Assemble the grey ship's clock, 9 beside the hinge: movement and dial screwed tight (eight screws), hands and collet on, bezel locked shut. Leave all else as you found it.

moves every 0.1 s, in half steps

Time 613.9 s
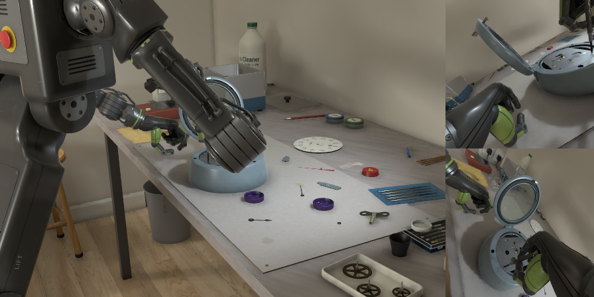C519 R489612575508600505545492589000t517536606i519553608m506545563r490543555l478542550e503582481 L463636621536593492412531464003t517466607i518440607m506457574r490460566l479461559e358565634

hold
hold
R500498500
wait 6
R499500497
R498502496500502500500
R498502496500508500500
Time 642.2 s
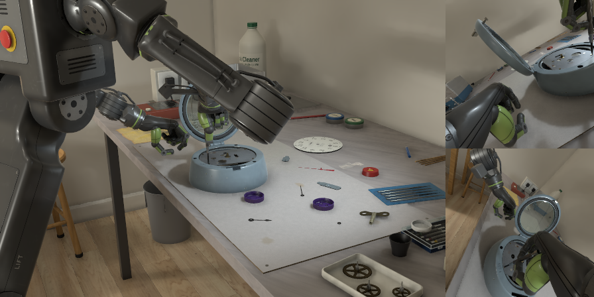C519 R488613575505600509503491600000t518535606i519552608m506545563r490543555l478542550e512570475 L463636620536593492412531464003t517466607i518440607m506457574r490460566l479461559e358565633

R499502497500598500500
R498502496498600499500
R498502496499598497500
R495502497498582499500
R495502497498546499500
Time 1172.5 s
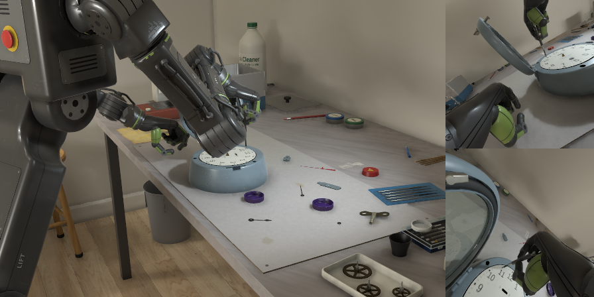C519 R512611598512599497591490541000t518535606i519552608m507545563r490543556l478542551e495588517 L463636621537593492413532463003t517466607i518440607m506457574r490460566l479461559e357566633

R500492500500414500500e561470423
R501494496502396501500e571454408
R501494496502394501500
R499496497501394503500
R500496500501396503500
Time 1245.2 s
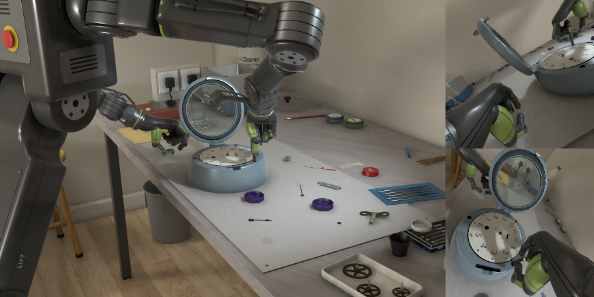C519 R516622575500600500502500600007t518531606i518562607m506543574r490540566l479539559e530537486 L463636621537593492413532463003t517466607i518440607m506457574r490460566l479461559e357566633

R498522499501498498500
R498516499
R498508499
hold
hold
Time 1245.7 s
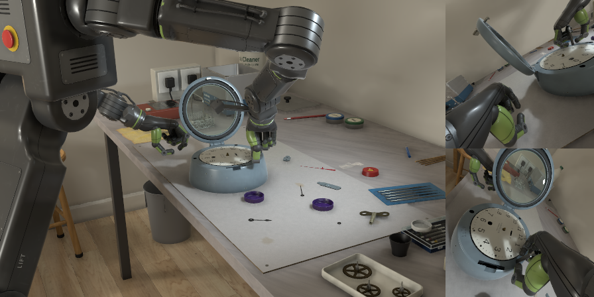C519 R516627575500600500501500600008t517531607i518563608m506543575r490540566l478539559e529539487 L463636621537593492413532463003t517466607i518440607m506457574r490460566l479461559e357566633

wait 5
R497498501
hold
hold
hold
Rt501505500i501495500
hold
Rt500504500i500495500
Rt499498500i500495500
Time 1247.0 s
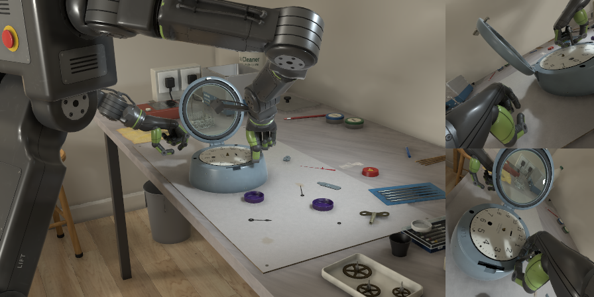C519 R516627575500600500501500600002t518535607i518558608m506543575r490540566l478539559e529539487 L463636621537593492412532463003t517466607i518440607m506457574r490460566l479461559e357566633

Ri501495500
Rt500497499i501494499
Rt500501499i500499499
Rt501505498i500497498m500500498r500500499l500500499
Rt501508497i501495497m500500497r500500497l501500497
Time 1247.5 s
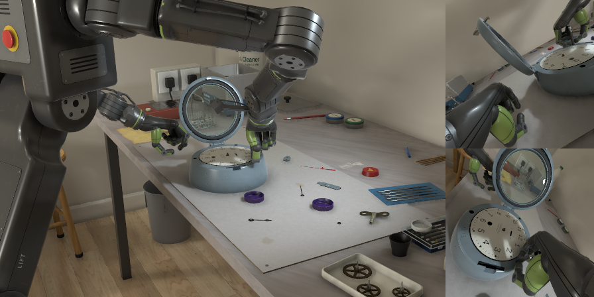C519 R516627575500600500501500600000t517534606i519553607m506544574r490540566l478539559e529539487 L463636621537593492412532463003t517466607i518440607m506457574r490460566l479461559e357566633

Rt501508497i501493496m500500497
Rt501508497m500500497r500500497l501501497
Ri502493496m500500497r500500497
Rm500500497r500500497l500500498
Ri501492496m500500497r500500497l500500498
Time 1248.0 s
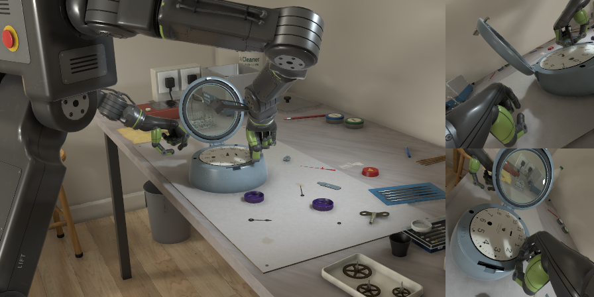C519 R516627575500600500501500600000t518535606i521553608m507544569r490540561l479540555e529539487 L463636621537593492412532463003t517466607i518440607m506457574r490460566l479461559e357566633

hold
Rm500500497r500501497l500501498
hold
Rm500500497l500501498
Ri502492495r499501499
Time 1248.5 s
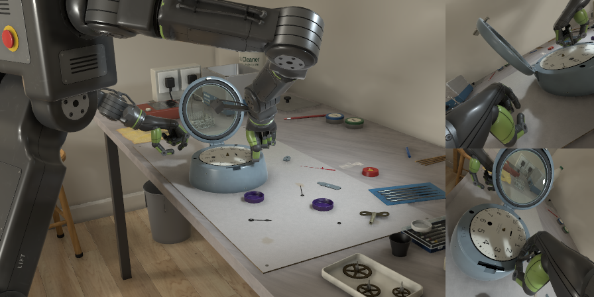C519 R516627575500600500501500600000t518535606i519553608m507544565r491541557l479541552e529539487 L463636621537593492413532463003t517466607i518440607m506457574r490460566l479461559e357566633

R498494499t501511495i502489493m500501498
R498488499t501512494i502488492r499502499
R497478501t502513493i501487491
R497468501t502513493
R498464499
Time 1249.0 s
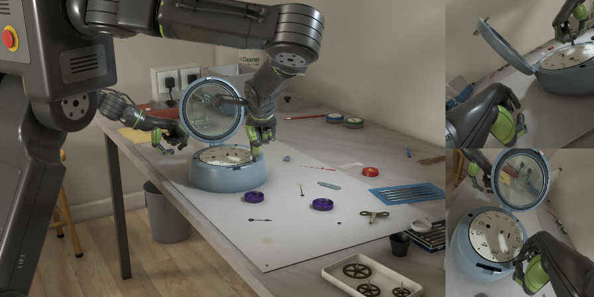C519 R516623575500600500501500600000t517536606i519553608m507545563r490543556l478542551e530537486 L463636621537593492413532463003t517466607i518440607m506457574r490460566l479461559e357566633

R498462499
R498462499e502478497
R497460501
R498462499
R498464499
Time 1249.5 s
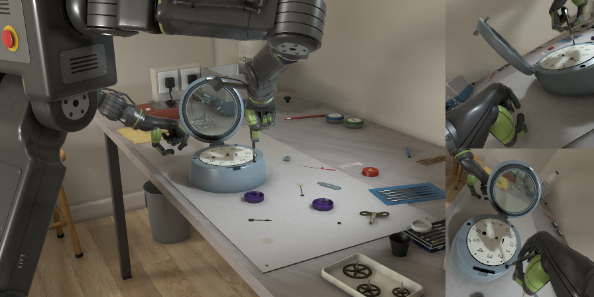C519 R516613575500600500501500600000t517536606i519553608m507545563r490543556l478542551e530532484 L463636621537593492413532463003t517466607i518440607m506457574r490460566l479461559e357566633

R497470501
R497484501
hold
hold
hold
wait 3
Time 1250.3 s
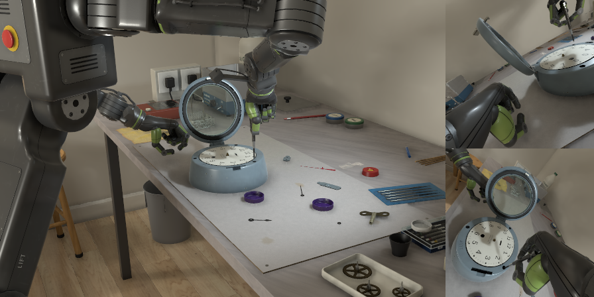C519 R516609575500600500501500600000t517536606i519553608m507545563r490543556l478542551e530531483 L463636621537593492412532463003t517466607i518440607m506457574r490460566l479461559e357566633

R497494498504482501500
R497488498512466501500e501480496
R498486499514462500500e501478498
R499490502513462499500e501494503
R498494506507458500500e501512506
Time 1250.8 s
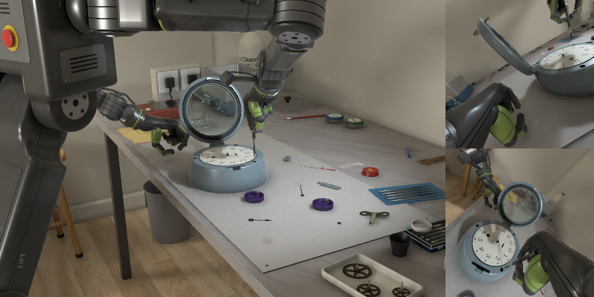C519 R516608576499600509475491596000t517536606i519553608m507545563r490543556l478542551e530528482 L463636621537593492413532463003t517466607i518440607m506457574r490460566l479461559e357566633

R497496508503456499500
R496496509500452500500
R497496512500442500500
R494498516502432501500
R494498516502428501500
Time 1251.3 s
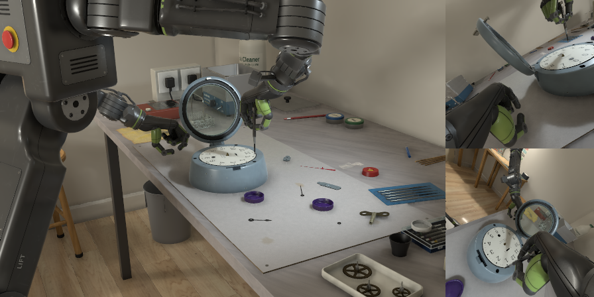C519 R516607579495600508431490572000t517536606i519553608m507545563r490543556l478542551e531534491 L463636621537593492412532463003t517466607i518440607m506457574r490460566l479461559e357566634

R496496514500428500500
R497496512500426500500
R495498511500426500500
R495498511500428500500e486506597
R498500511498430499500e480502595
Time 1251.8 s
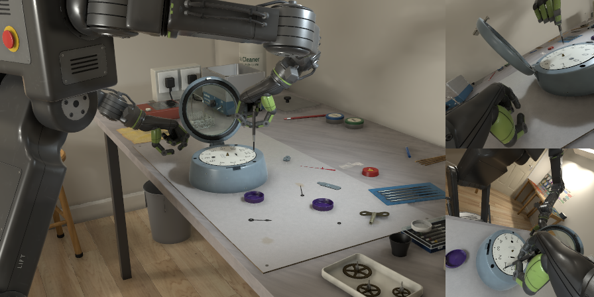C519 R515607582490599503401489512000t517536606i519553608m507545563r490543556l478542551e529539513 L463636621537593492412531463003t517466607i518440607m506457574r490460566l479461559e357566633

R498504511498438499500e476502583
R496508507500452500500
R497504501500474500500
hold
R499498497
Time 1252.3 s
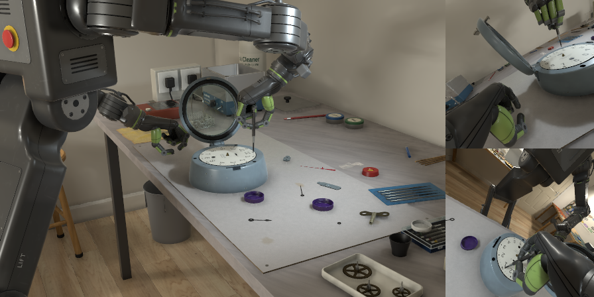C519 R515609584489599499403489476000t517536606i519553608m507545563r490543556l478542551e525540527 L463636621537593492413532463003t517466607i518440607m506457574r490460566l479461559e357566633

hold
hold
hold
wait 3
Rt501512494
hold
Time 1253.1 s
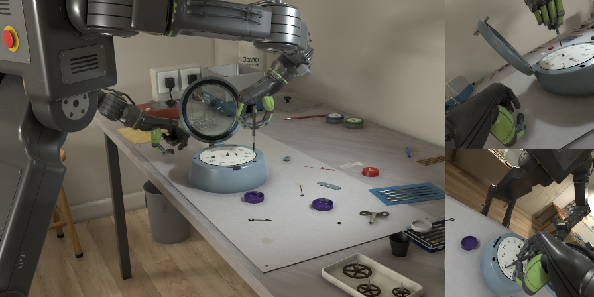C519 R515609584489599499403490477000t517536606i519553608m507545563r490543556l478542551e525540527 L463636621537593492413532463003t517466607i518440607m506457574r490460566l479461559e357566633

hold
R499504497501494498500
R501508496501490498500
R498506496500492500500
hold
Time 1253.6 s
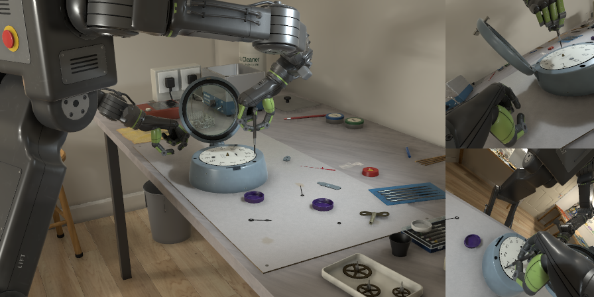C519 R515610583490599499405490472000t517536606i519553608m507545563r490543556l478542551e525540528 L463636621537593492413532463003t517466607i518440607m506457574r490460566l479461559e357566633

hold
hold
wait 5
R497500498500508500500
R497500498500522500500
R499500497500548500500
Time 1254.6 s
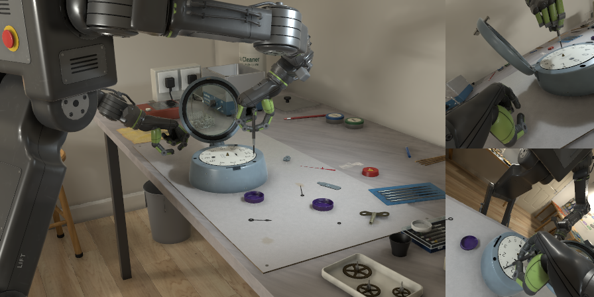C519 R515611584490599500402490483000t517536606i519553608m507545563r490543556l478542551e526541526 L463636621537593492413532463003t517466607i518440607m506457574r490460566l479461559e357566633

R501500498500572500500e521494425
R501500496501590498500
R499500497501602498500
R499500497500606500500e511486397
R501500498500602500500
